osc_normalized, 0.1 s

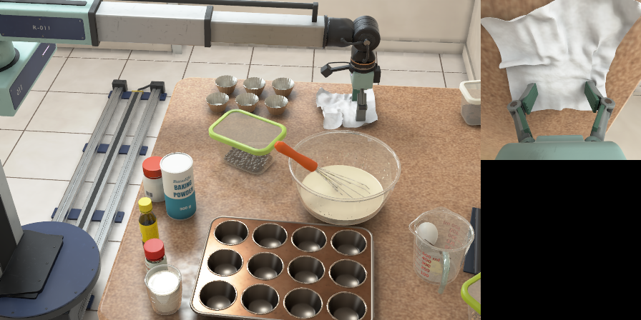R 1033 61 907, 0 1 -100, -11 99 1, 82. Base. Camera 933 -1505 1988, -11 77 -63, 99 12 -3

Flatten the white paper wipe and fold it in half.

[0.000, 0.001, -0.020, 0.000, 0.000, 0.000, -0.95, 0.000, 0.000, 0.000]
